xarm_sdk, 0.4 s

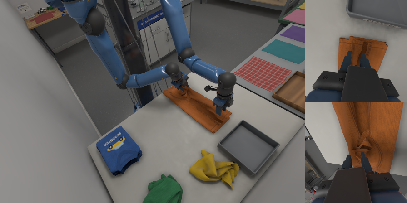R 326 93 76, 0 40 -92, 0 -92 -40, 30. L 589 110 65, 9 1 -100, 0 -100 -1, 30. Base. Camera 790 -385 796, -56 28 -78, 61 78 -16
right.set_servo_cartesian([326.3, 93.2, 75.7, -156.6, 0.2, -0.1])
right.set_gripper_position(270)
left.set_servo_cartesian([589.1, 110.3, 64.8, -179.5, -5.0, -0.1])
left.set_gripper_position(268)
base.move(0.0, 0.0, 0.0)

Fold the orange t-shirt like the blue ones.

right.set_servo_cartesian([330.0, 67.9, 91.1, -159.8, 0.0, 0.0])
left.set_servo_cartesian([578.8, 111.6, 81.6, -179.9, -5.0, -0.1])
base.move(0.0, -0.1, 0.0)
